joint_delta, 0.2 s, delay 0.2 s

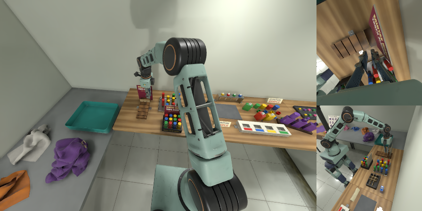R joints -21 46 12 76 -14 54 -46, 579 284 113, 9 0 -100, 99 -13 9, 15. Torso joints 396. Base. Camera -3 144 679, 65 7 -76, 11 -99 0

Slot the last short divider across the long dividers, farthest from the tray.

R470550510452477496471500 B500500500
